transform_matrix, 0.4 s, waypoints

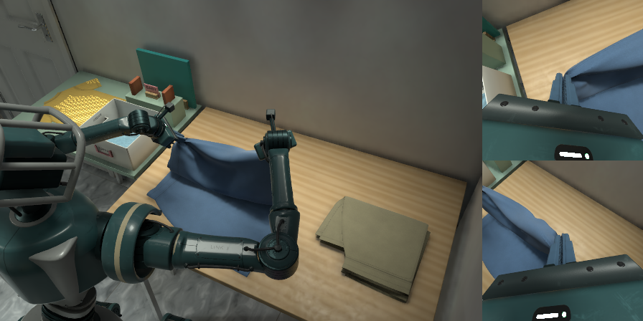R 504 -446 1069, 67 18 -72, 47 -85 22, 3. L 611 -94 964, 56 -34 -76, -71 -67 -22, 4. Base. Camera -452 -638 1958, 69 21 -69, 24 -97 -6
right matrix: 0.574 0.474 0.668 0.504 0.490 -0.852 0.184 -0.446 0.656 0.222 -0.721 1.069; gripper: 0.003
left matrix: 0.433 -0.709 0.556 0.611 -0.660 -0.670 -0.341 -0.094 0.614 -0.219 -0.758 0.964; gripper: 0.004
base: 0.000 0.000 0.000

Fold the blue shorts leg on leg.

right matrix: 0.634 0.346 0.691 0.528 0.339 -0.928 0.154 -0.453 0.695 0.137 -0.706 1.087; gripper: 0.000
left matrix: 0.551 -0.584 0.596 0.626 -0.515 -0.800 -0.307 -0.097 0.656 -0.138 -0.742 0.976; gripper: 0.000
